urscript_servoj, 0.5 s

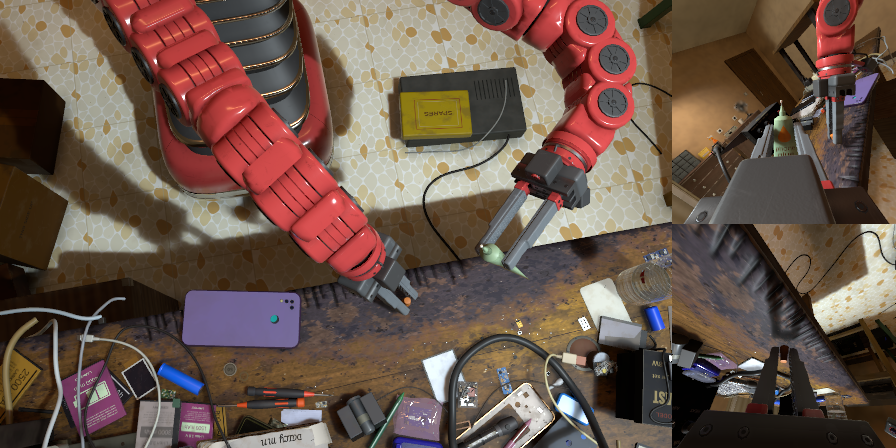R joints -47 21 12 9 23 -23 -22, 698 237 30, 36 41 -84, -76 65 0, 14. L joints 65 17 -10 8 77 -32 -131, 672 346 153, 67 -74 0, -61 -56 -56, 29. Torso joints 612. Camera 782 123 888, -24 4 -97, 18 98 0
servoj([-0.8171, 0.3605, 0.2039, 0.1626, 0.4006, -0.4080, -0.3881]) # right
rq_move(209) # right
servoj([1.1350, 0.3001, -0.1732, 0.1320, 1.3421, -0.5556, -2.2797]) # left
rq_move(164) # left
set_torso([0.612])

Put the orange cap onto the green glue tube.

servoj([-0.6843, 0.2961, 0.1797, 0.3194, 0.5965, -0.4633, -0.3041]) # right
rq_move(218) # right
rq_move(169) # left
